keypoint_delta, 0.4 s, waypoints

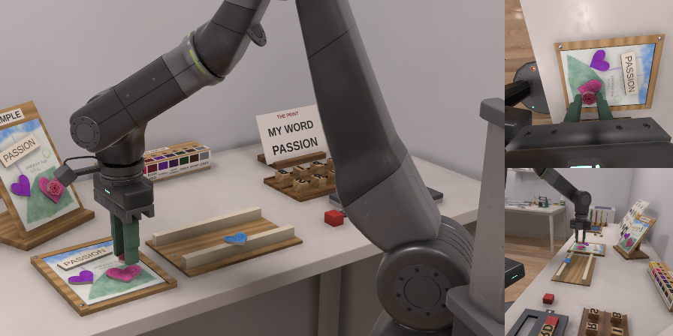R -191 550 1112, 0 100 0, -58 0 81, 27. Camera 603, 0 35 94, 100 -1 0

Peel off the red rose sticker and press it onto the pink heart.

R496510498494499507503499494
